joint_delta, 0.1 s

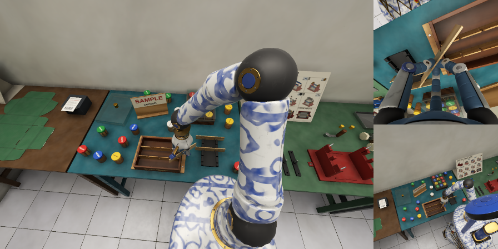R joints -5 29 34 129 -33 31 25, 347 202 105, 0 0 -100, 77 64 0, 0, tips 0 -9 146, 5 4 145, -5 4 146. Torso joints 580. Base. Camera 13 157 795, 58 5 -81, 8 -100 0

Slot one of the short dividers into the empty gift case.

R467524515462478524463527t500524484i473484476m527483476 B500500500
